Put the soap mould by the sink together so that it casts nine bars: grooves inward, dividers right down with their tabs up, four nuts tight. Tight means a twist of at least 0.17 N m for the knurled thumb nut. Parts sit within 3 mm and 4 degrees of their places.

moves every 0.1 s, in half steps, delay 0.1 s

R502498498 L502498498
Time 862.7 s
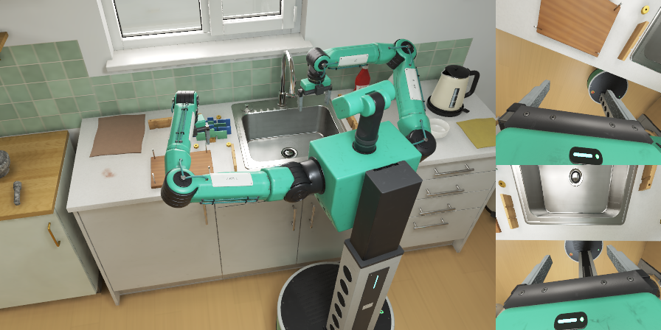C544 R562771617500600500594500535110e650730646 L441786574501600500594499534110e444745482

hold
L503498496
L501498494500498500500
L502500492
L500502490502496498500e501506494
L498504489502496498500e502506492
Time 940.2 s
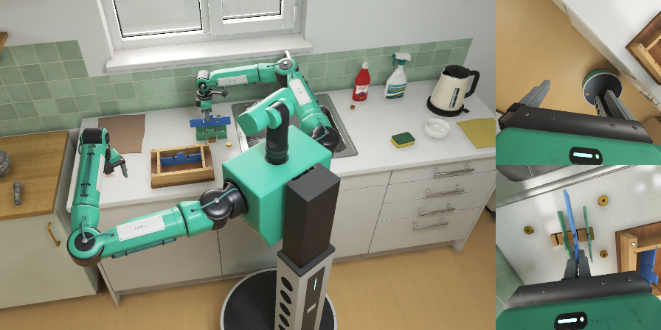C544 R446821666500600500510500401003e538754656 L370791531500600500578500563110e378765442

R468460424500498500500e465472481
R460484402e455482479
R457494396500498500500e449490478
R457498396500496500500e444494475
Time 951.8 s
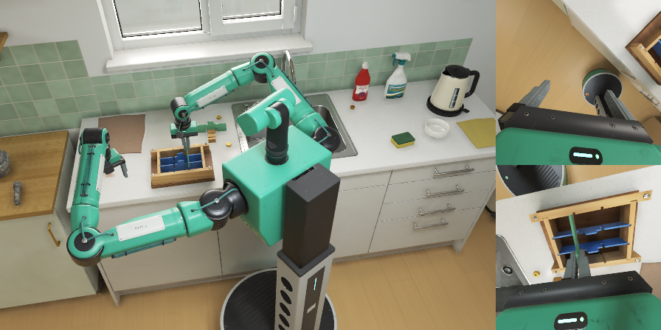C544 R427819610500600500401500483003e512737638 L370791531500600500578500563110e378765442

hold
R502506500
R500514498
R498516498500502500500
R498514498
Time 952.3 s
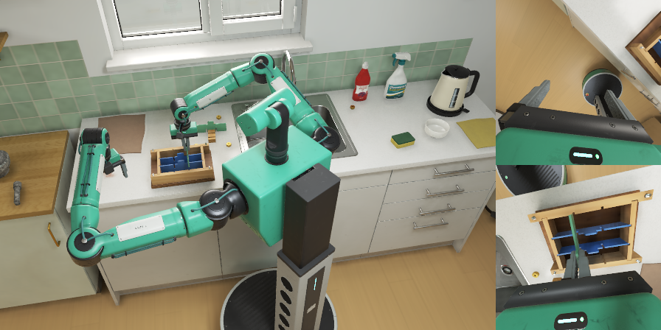C544 R427821610500600500401500483003e512738638 L369791531500600500578500563110e378765442

R502512498
R504510499
R504510499
R502512498
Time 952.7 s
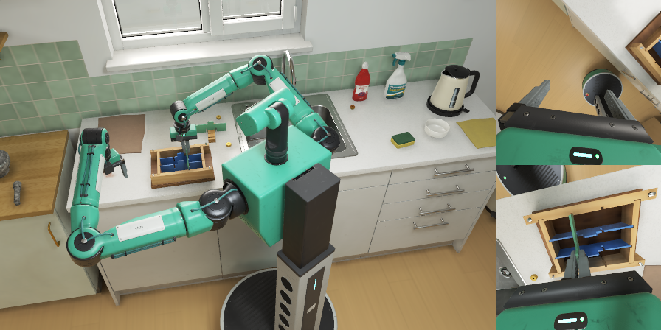C544 R426824610500600500401500484003e511740638 L369791531500600500578500563110e378765442

R502512498e494506499
R504510499e494502497
R504504501500500502500
hold
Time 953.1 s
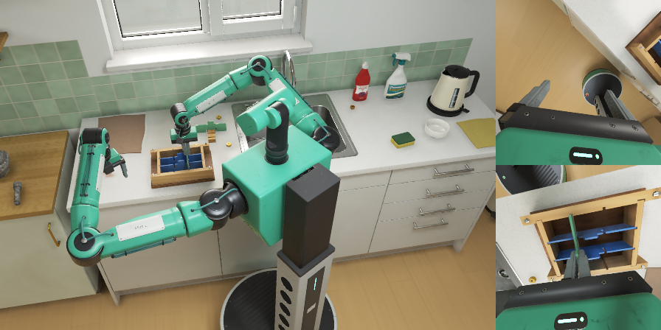C544 R427827609500600500401500484003e510740638 L369791531500600500578500563110e378765442

hold
hold
R502498498
hold
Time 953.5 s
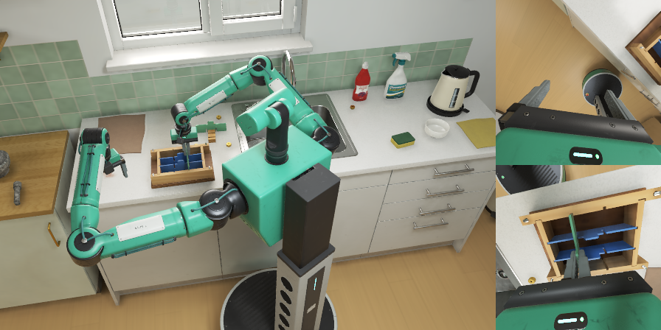C544 R427827610500600500401499484003e510740638 L369791531500600500578500563110e378765442

hold
hold
R502512498
R502528498
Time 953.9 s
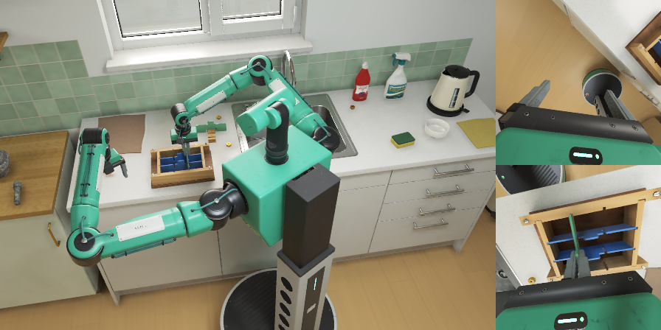C544 R426827609500600500401500484003e510740638 L369791531500600500578500563110e378765442

R502538498
R502538498
R502532498
R504520499
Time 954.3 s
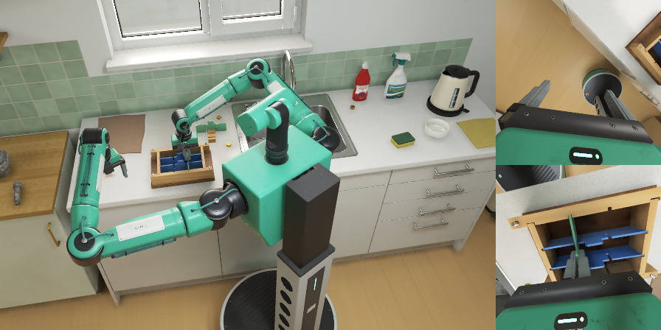C544 R426835609500600500401500484003e508744638 L369791531500600500578500563110e378765442

R502508498
hold
hold
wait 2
R504502499502500500515
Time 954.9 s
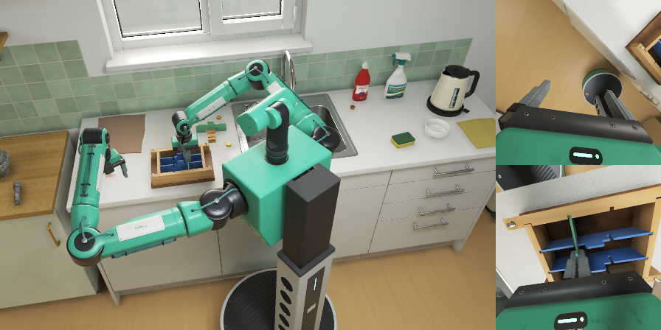C544 R426837609500600499401500484003e508746638 L369791531500600500578500563110e378765442

hold
hold
hold
R502484500
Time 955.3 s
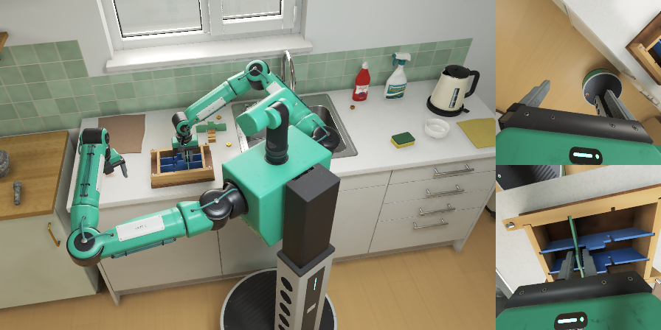C544 R426837609500600500401500484018e508746638 L369791531500600500578500563110e378765442

R502464500
R503442505500498500500
R508426512500492500500
R515432536500476500500
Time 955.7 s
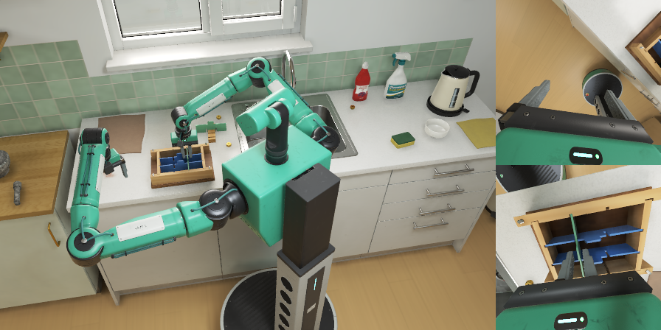C544 R426829610500600500402500483018e509743638 L369791531500600500578500563110e378765442

R526456566500456500500
R535480592498440500500
R539494603498434500500
R539500603500432500500
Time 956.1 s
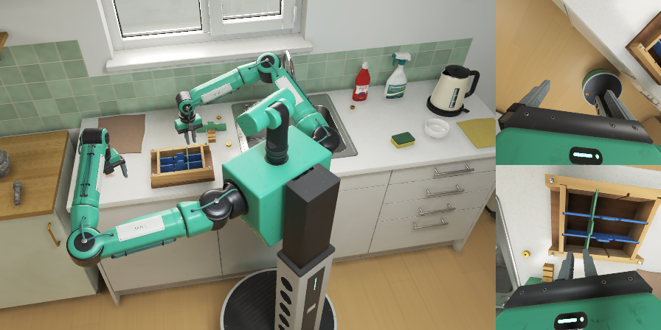C544 R432821625500600499413499451018e518741644 L369791531500600500578500563110e378765442

R538500599502432500500
R536498597502432500500
R538498599500430498500
R539498601500432498500e533522519
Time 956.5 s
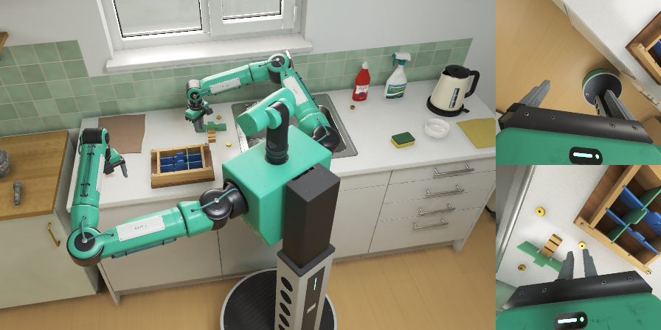C544 R439821646500600500447500415018e530747651 L369791531500600500578500563110e378765442

R539498603500432500500e531520516
R538504597500434500500
R534510588500440500500
R526520566500454500500
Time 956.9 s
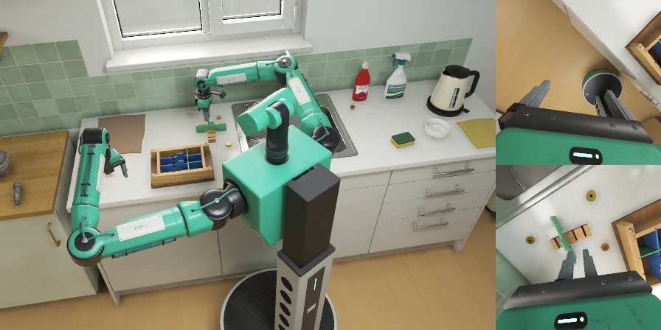C544 R446821667500600500493500400018e537751655 L370791531500600500578500563110e378765442

R516530534500474500500
R506526509
R502512500
hold
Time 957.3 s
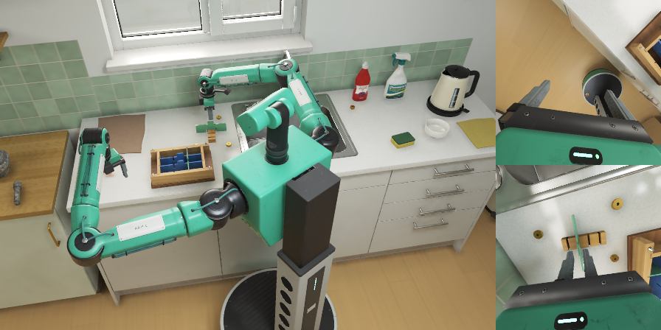C544 R449827674501600499510499400018e539756657 L369791531500600500578500563110e378765442

hold
hold
hold
R500512498
R498528498
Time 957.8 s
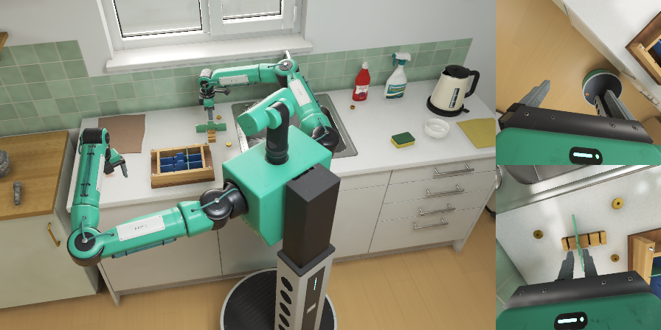C544 R448827674500600500510500400018e539757657 L369791531500600500578500563110e378765442

R500544498
R502548498
R502540498
R502528498
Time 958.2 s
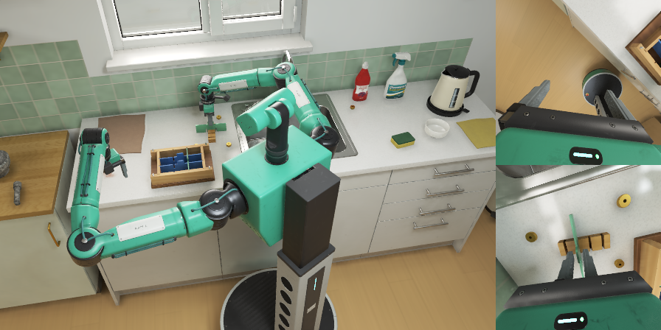C544 R448836674501600500509499400018e538761657 L369791531500600500578500563110e378765442

R504514499
hold
hold
R502498500502500502482
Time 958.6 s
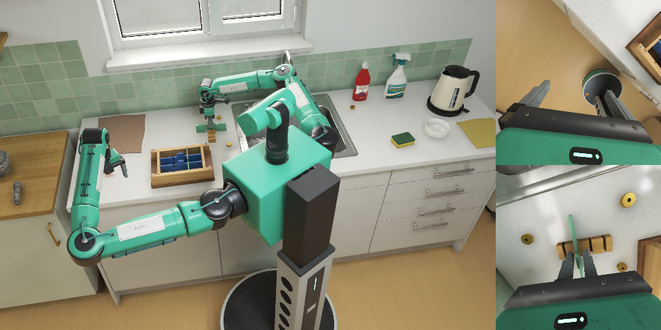C544 R448839674500600500509500400018e537763657 L369791531500600500578500563110e378765442

hold
R502498500500500500500
hold
hold
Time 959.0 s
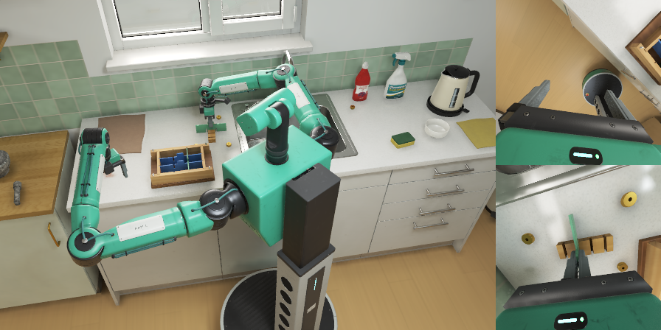C544 R448839674500600500509500400004e537763657 L369791531500600500578500563110e378765442

R504498499
hold
hold
hold
R502476498
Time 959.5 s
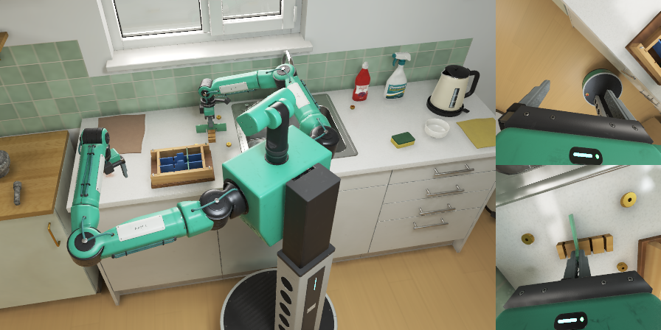C544 R448839674500600500509500400003e537763657 L369791531500600500578500563110e378765442

R502452498
R502428500e501462494
R502420498
R501412496500498500500
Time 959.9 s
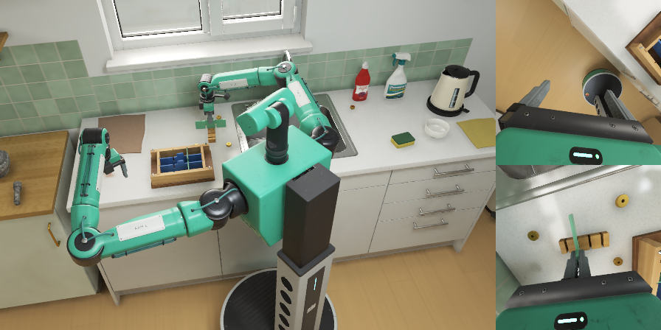C544 R448831674500600500509500400003e538758657 L369791531500600500578500563110e378765442

R496418489500492500500
R483436464500474500500
R466458434498454500500
R456478414500440500500
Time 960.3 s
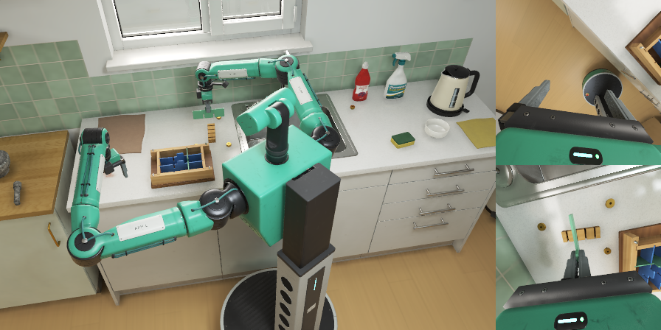C544 R446814670500600500518500402003e538751655 L370791531500600500578500563110e378765442

R451492407500436500500
R450498404500432500500
R451500407498434500500
R453500405498434500500e442500472
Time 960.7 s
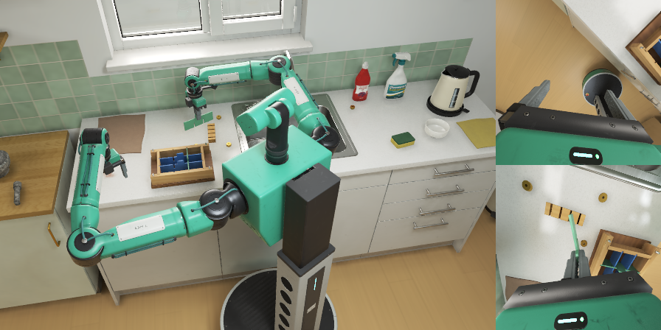C544 R435812651500600500560500420003e529750652 L369791531500600500578500563110e378765442

R452500403498434500500
R451496405500434502500
R451498407500434502500
R451498407500434500500
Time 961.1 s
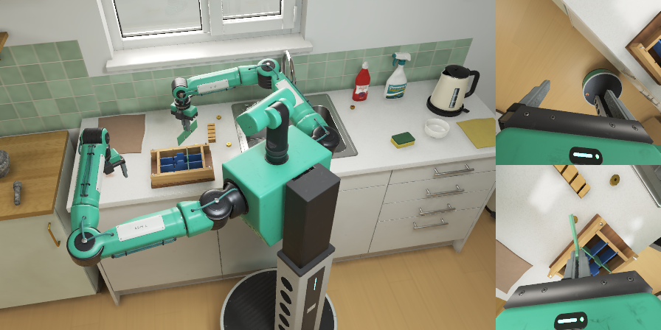C544 R424812631500600500591500458003e517750646 L369791531500600500578500563110e378765442

R453500407500434500500
R459510417500442502500
R466522432500454502500
R481532460498472500500
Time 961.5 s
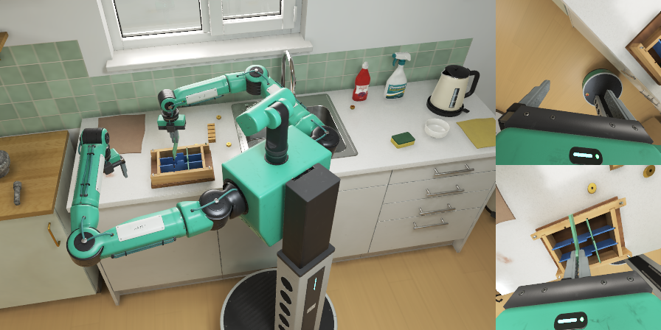C544 R414813612500600500600500504003e504752637 L369791531500600500578500563110e378765442

R495532485498488500500
R502520498
hold
R504498499
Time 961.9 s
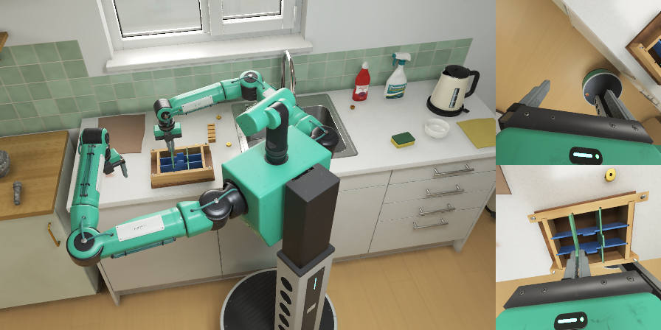C544 R411819607500600499599500517003e500756635 L369791531500600500578500563110e378765442

hold
hold
hold
hold
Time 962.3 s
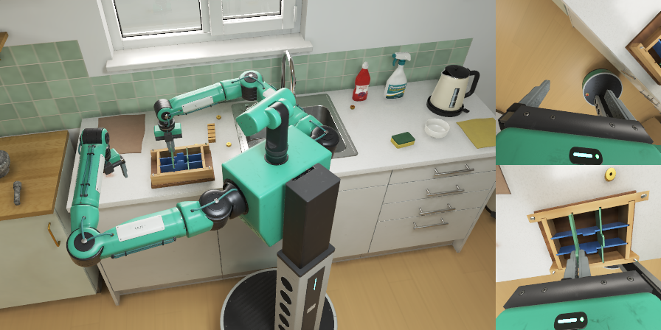C544 R411819607500600499599500516003e500756635 L369791531500600500578500563110e378765442

R502506500
R502512498502500502500
R502516498
R502512498
R502510498
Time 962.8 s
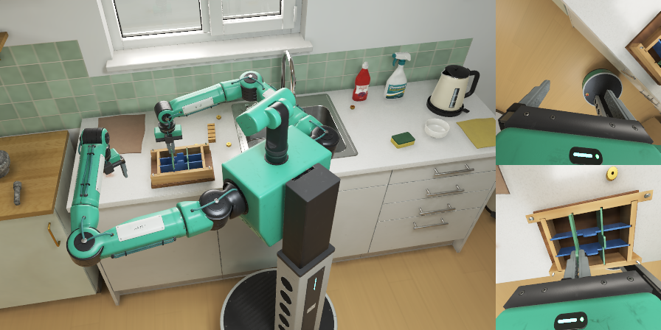C544 R411822607500600500599500516003e500758635 L369791531500600500578500563110e378765442

R502510498
R502512500
R502512500
R504512499
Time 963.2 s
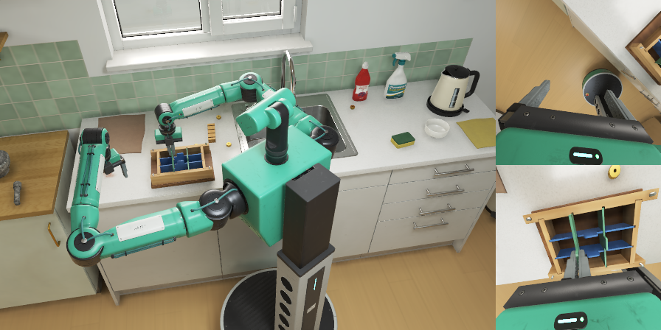C544 R411825607500600500599500516003e500759635 L369791531500600500578500563110e378765442

R504508499
R504504501
hold
hold
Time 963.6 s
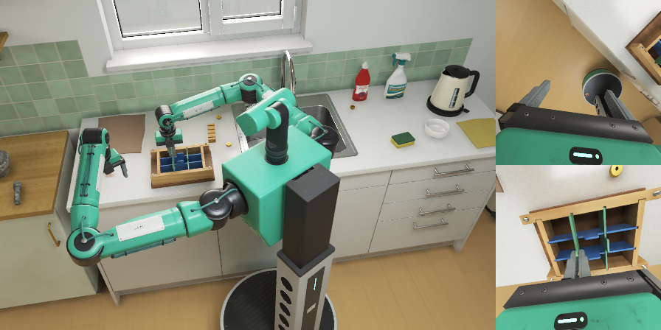C544 R411827607500600500599500516003e499760635 L369791531500600500578500563110e378765442

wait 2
R502506498
R502518498
R504530501
R504534501
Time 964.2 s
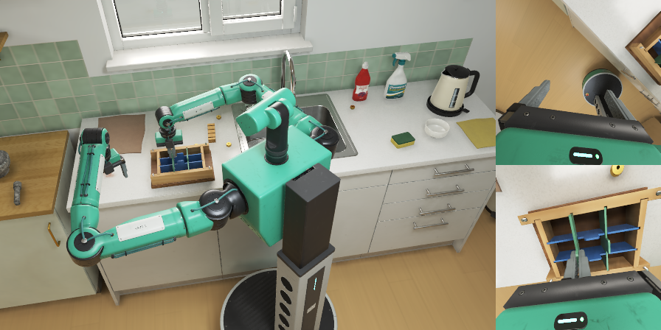C544 R411829607500600500599500516003e499761635 L369791531500600500578500563110e378765442

R504530501
R504522501e491508494
R504516499
R502512498
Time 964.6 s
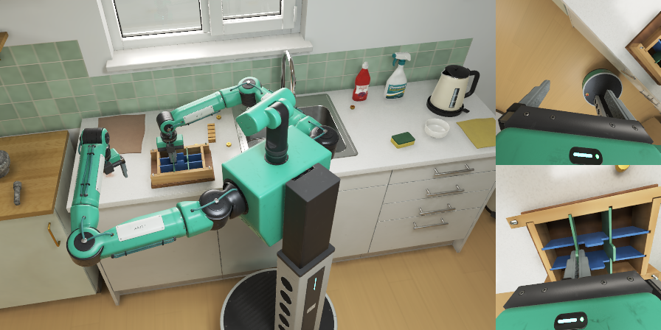C544 R411835607500600500599500516003e499764635 L369791531500600500578500563110e378765442

hold
hold
hold
hold
hold
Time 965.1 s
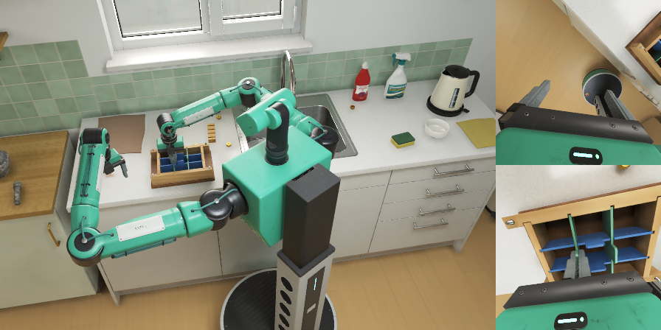C544 R411837607500600500599500516003e498765635 L370791531500600500578500563110e378765442

R504502501500500500515
hold
hold
hold
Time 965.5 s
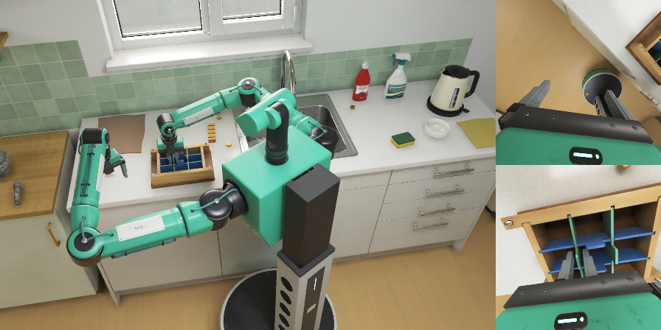C544 R411837607500600500599500516018e498765635 L369791531500600500578500563110e378765442

R502486498
R502466500
R506444501500502500500
R509428504500504500500
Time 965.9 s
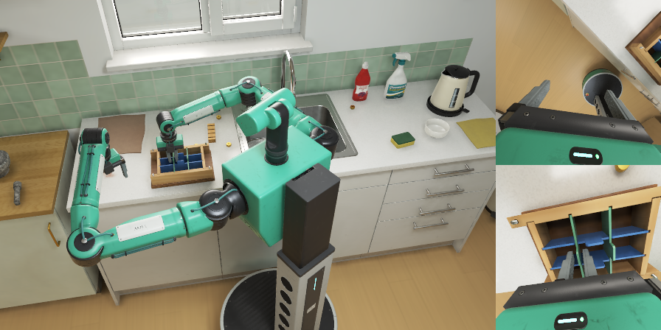C544 R411833607500600500599500516018e499763635 L369791531500600500578500563110e378765442

R528434516500514500522
R556452536500530500500
R579474552500542500500
R588488560498548500500
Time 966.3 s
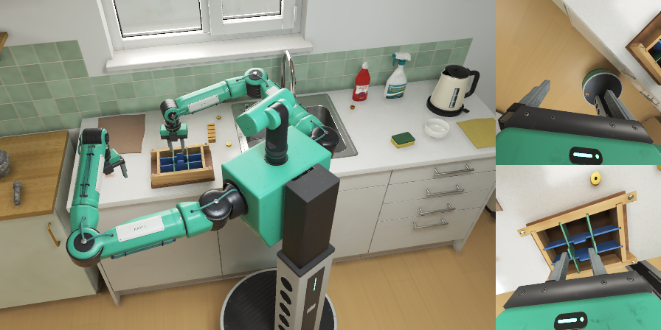C544 R418821612500600500600500501040e505756639 L369791531500600500578500563110e378765442

R590496561498550500500
R590498559500550500500
R590500559500550498500e584486537
R590500559500550498500e587488533
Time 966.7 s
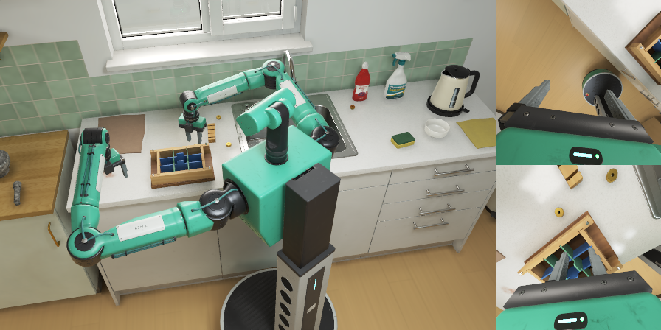C544 R437821625499600500594501465040e524753650 L369791531500600500578500563110e378765442

R588498558500550500500e586494529
R590498561500550500500e589498526
R590500561498550500500e590496520
R590502559498550498500
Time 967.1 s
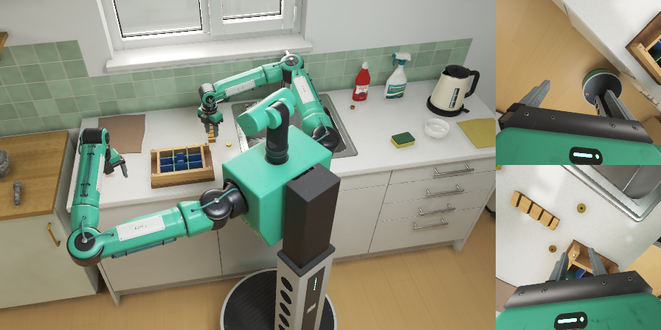C544 R455821638499600500575501434040e543751657 L370791531500600500578500563110e378765442

R580514550500542498500
R562532539500532498500
R538548524500520500500
R518558512500510500500
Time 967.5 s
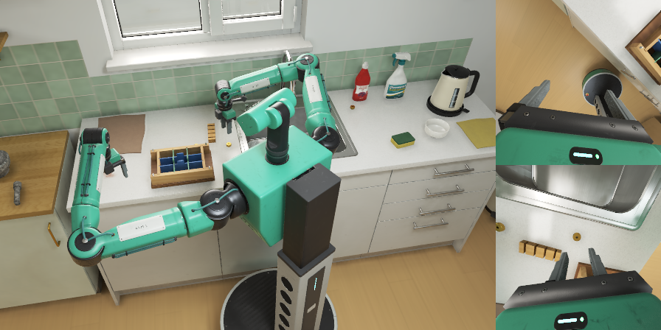C544 R470826648500600500553500415040e560752659 L370791531500600500578500563110e378765442

R508556502
R504546499
R502528498
R502512498
